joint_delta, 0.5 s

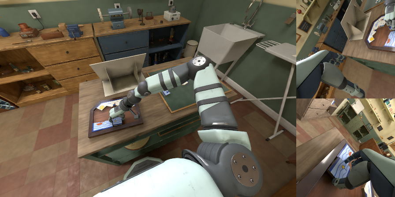R joints 107 25 59 111 17 -7 -87, 414 50 35, 1 15 -99, 8 98 15, 31, tips 13 10 104, 13 68 105, 5 38 52, -8 36 47. L joints 169 71 47 100 80 -29 -88, 424 377 274, 1 0 -100, -87 50 -1, 81, tips 13 10 103, 18 -89 104, 3 -90 105, -11 -90 102. Torso joints 679. Base. Head -21 53. Camera 121 -26 565, 56 -22 -80, -37 -93 0

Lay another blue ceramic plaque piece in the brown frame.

R497495499501498507501486t500499500i500499500m500500500r500500500 B500500500 E500500
